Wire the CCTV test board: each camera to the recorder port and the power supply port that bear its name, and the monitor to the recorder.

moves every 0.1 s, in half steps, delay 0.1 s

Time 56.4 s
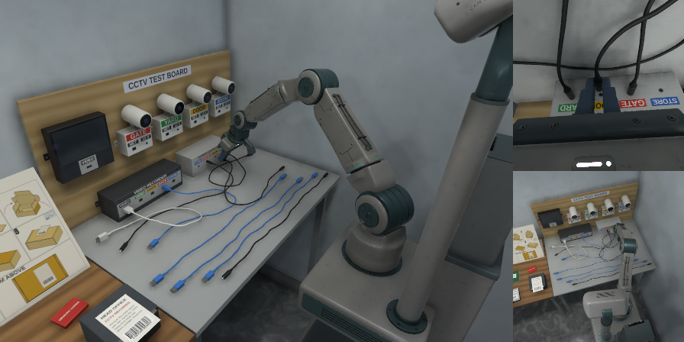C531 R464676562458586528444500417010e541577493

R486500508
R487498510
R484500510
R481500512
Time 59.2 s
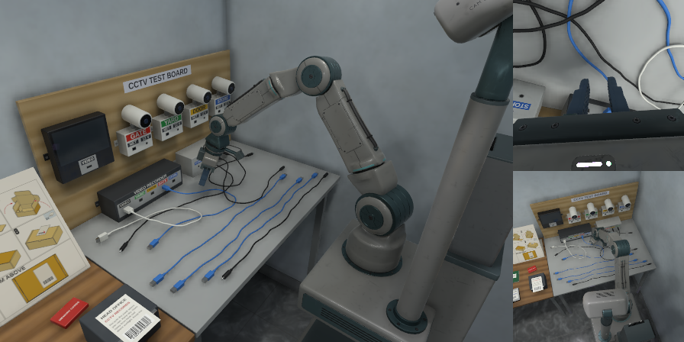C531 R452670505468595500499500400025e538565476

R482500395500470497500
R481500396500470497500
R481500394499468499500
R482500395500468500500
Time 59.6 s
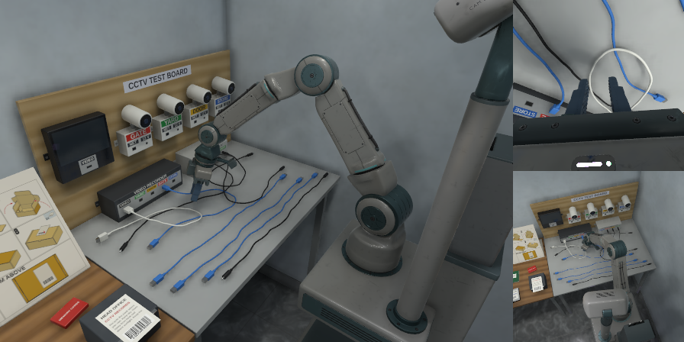C531 R448670481471595493522500402028e536563470

R483500396500470500500
R481498394500470500500
R481498394499468501500
R483498396497468503500
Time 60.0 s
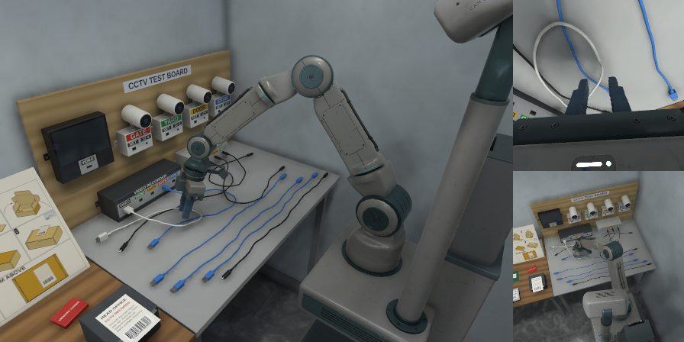C531 R445669458473595487545500410028e533562464

R485498395497468503500
R484498394497468503500
R484498394497468503500
R483498396496470504500
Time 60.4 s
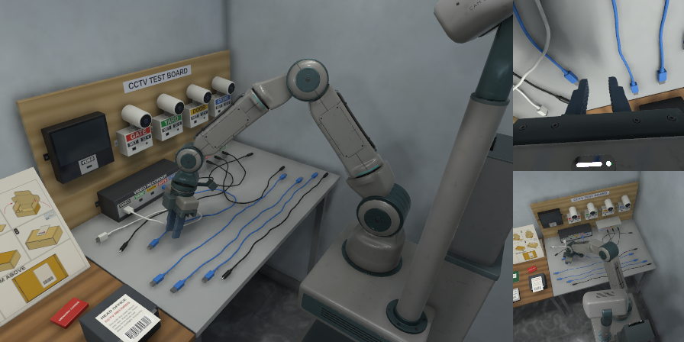C531 R441669435476595479565500424028e528563460

R483502402496470504500
R486506411496474504500
R488512433496480504500
R492516460497488503500
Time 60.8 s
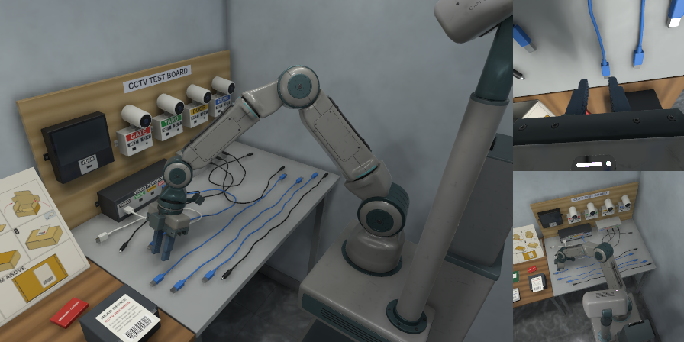C531 R438670415478593471579500439028e522567456

R497512483499494501500
hold
hold
hold
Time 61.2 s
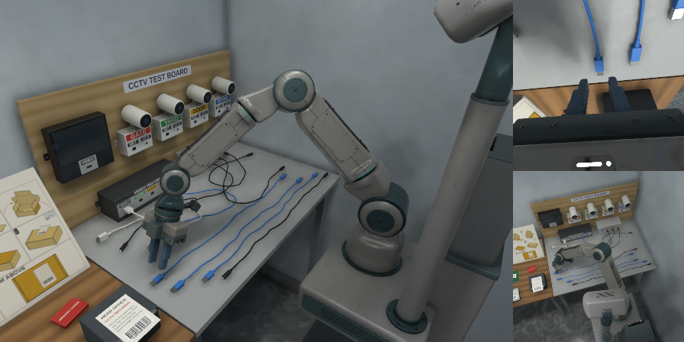C531 R438672411478593470582500443028e519569455

R499512499493500504500
R499526496489498508497
R500542497484496510500
R500548494484496510500
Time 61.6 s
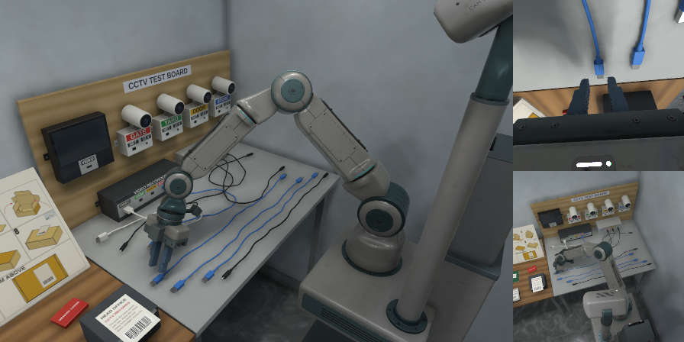C531 R437676410475590464583500444025e518571459

R500544497490498507500
R499530499
R501516499
hold
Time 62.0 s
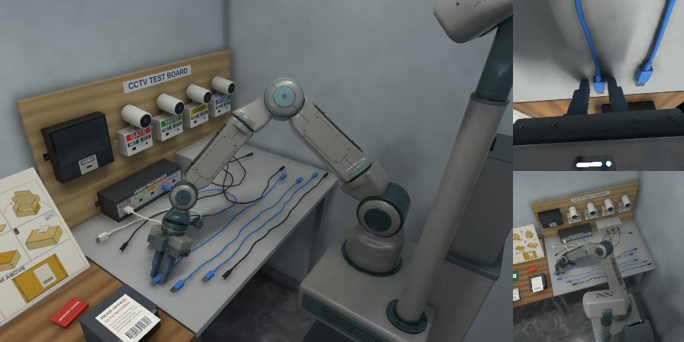C531 R437684410472586458583500445025e515578466

R501504501500500500475
hold
hold
hold
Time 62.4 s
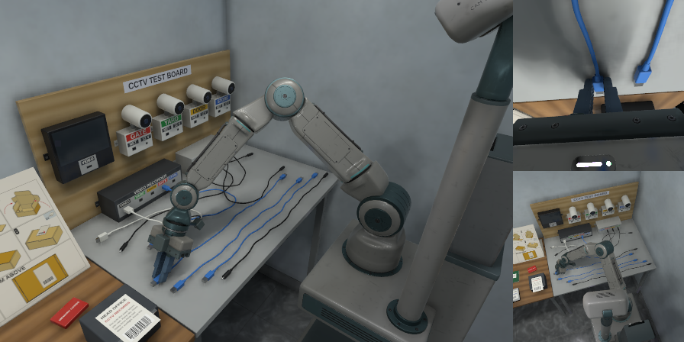C531 R438684410472586458583500445014e515578466

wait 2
R487490510
R476476521
R457466536500506500500
R444462551500512500500
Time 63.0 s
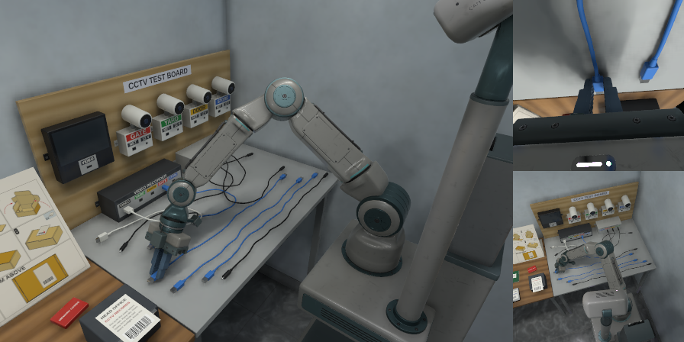C531 R435681412472586458583500445014e515578467

R445462564500522500500
R456462567500530500500
R472466563500536500500
R482474559500538500500
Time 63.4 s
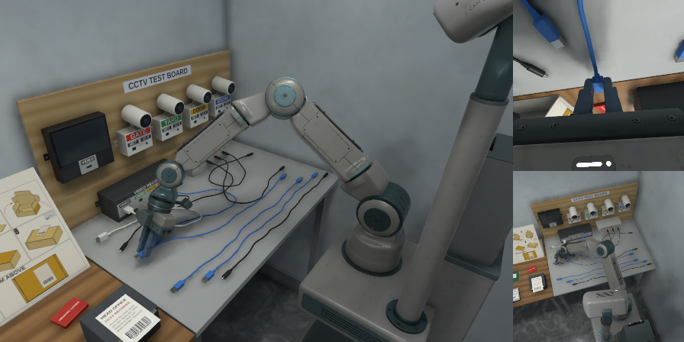C531 R424673425466586463574500433014e516578467

R489480555501536501500
R493484551500536500500
R495486549500536500500
R495488549500536500500
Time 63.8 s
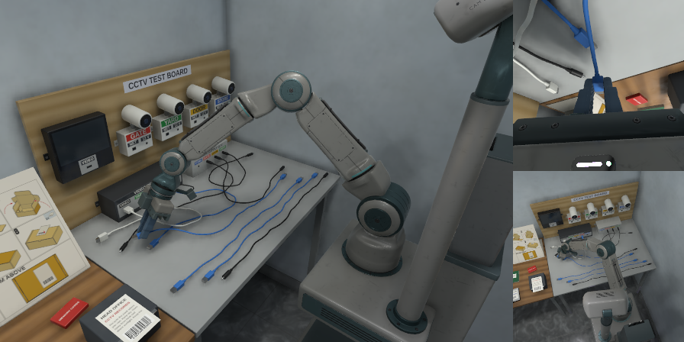C531 R421669437457586473552499415014e520572464

R496492548500536500500
R496494548500536500500
R496496548500536500500
R498498549500538500500
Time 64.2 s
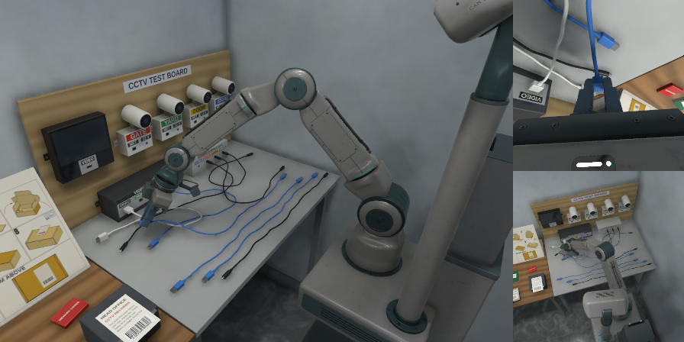C531 R419666449451586487524499403014e522567457

R498500547501538499500
R498500547503536500500
R498504547501536501500
R498508547500536500500
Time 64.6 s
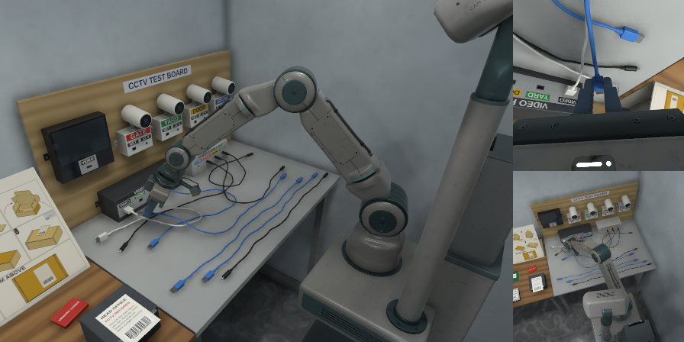C531 R419667459450586502496500400014e520566449

R496510545500536500500
R496514545500536500500
R496516545500536500500
R494520545500536500500
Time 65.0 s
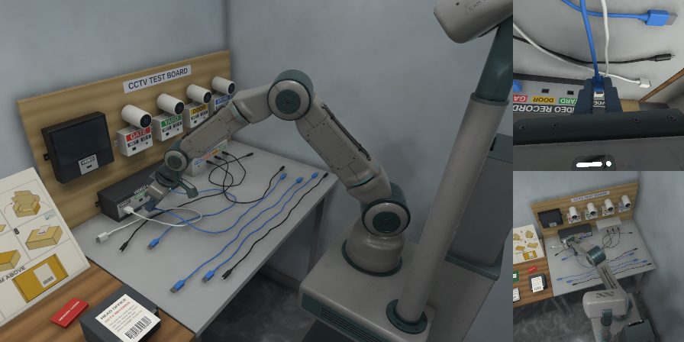C531 R418669469452587515468499405014e516569442

R489526544501534501500
R482528542501530501500
R477524536500522500500
R477516528500512500500
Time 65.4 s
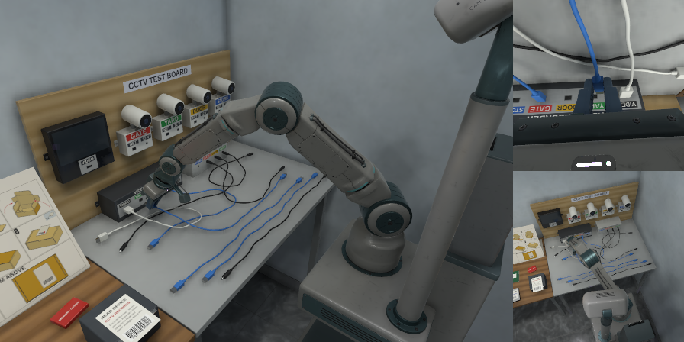C531 R416674478456586526448499414014e510575438

R486506517
hold
hold
hold
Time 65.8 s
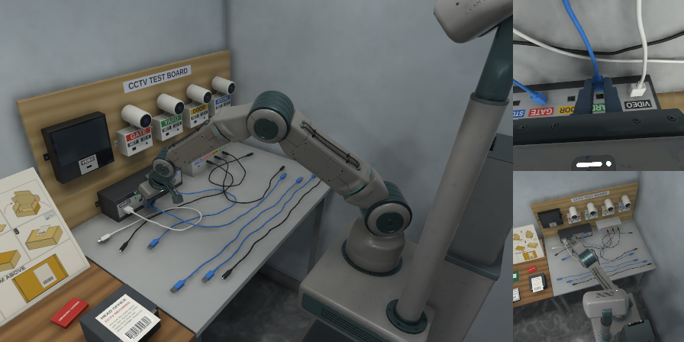C531 R412676482458586528444499417014e506579438

hold
hold
R491498506501500499500
R486498511
